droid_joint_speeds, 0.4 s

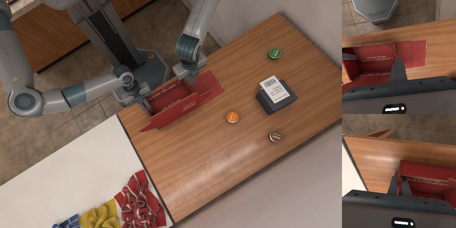R joints 68 18 -108 100 -139 74 -79, 586 -39 21, 37 -3 -93, 9 100 0, 9. L joints 83 36 -106 95 83 -70 58, 617 205 118, 0 -2 -100, 5 100 -2, 0. Torso joints 834. Base. Camera 950 29 922, -31 2 -95, 53 83 -16

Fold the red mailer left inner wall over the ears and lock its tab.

[0.00, 0.00, 0.00, 0.00, 0.00, 0.00, 0.00, 0.99, -0.11, 0.31, 0.01, -0.18, -0.01, 0.11, -0.52, 0.99, 0.001, 0.000, 0.000, 0.000]
